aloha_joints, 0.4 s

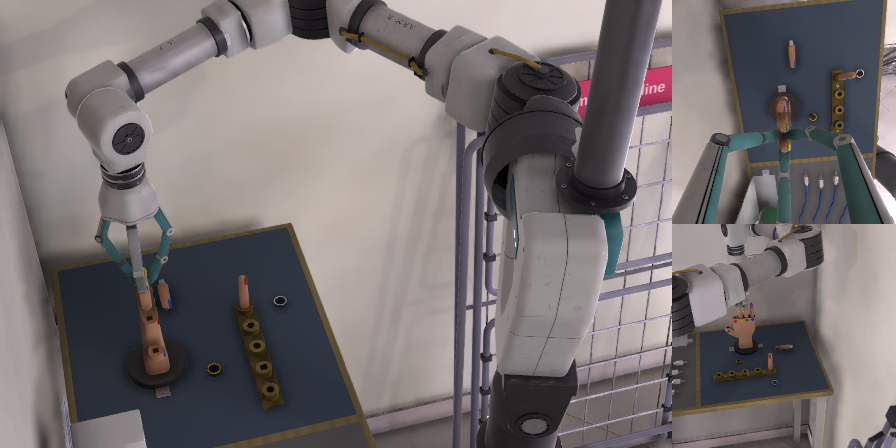R joints 94 43 -102 85 -86 81 56, 570 -187 212, 0 1 -100, -96 26 0, 10, tips 0 -11 199, 10 6 199, -10 6 199. Torso joints 454. Base. Camera 202 904 1357, 5 -73 -68, -100 -7 0
[1.646, 0.751, -1.781, 1.480, -1.503, 1.412, 0.983, 0.06, 0.000, -0.011, 0.199, 0.010, 0.006, 0.199, -0.010, 0.006, 0.199, 0.454, 0.000, 0.000, 0.000]

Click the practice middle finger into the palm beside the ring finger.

[1.642, 0.749, -1.787, 1.478, -1.505, 1.401, 0.983, 0.00, 0.000, -0.001, 0.196, -0.002, -0.001, 0.194, 0.002, -0.001, 0.194, 0.454, 0.000, 0.000, 0.000]
